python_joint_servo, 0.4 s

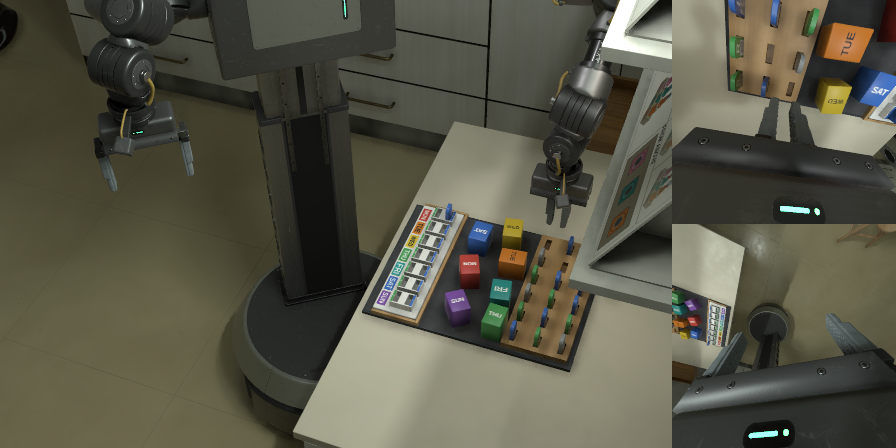R joints 141 27 -135 87 -77 45 136, 542 -326 521, 0 0 -100, 0 -100 0, 110. L joints 85 57 -118 103 -59 -9 98, 437 421 100, -1 -1 -100, -59 -81 1, 16. Torso joints 877. Base. Camera 1781 -226 1606, -69 10 -71, 22 97 -7
right.servo_j([2.463, 0.475, -2.358, 1.515, -1.351, 0.779, 2.381])
right.gripper.move(0.110)
left.servo_j([1.482, 0.994, -2.056, 1.800, -1.034, -0.161, 1.718])
left.gripper.move(0.016)
torso.move(0.877)
base.move(0.000, 0.000, 0.000)

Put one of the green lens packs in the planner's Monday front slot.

right.servo_j([2.462, 0.475, -2.358, 1.516, -1.350, 0.778, 2.382])
left.servo_j([1.481, 0.975, -2.089, 1.522, -0.978, -0.021, 1.500])
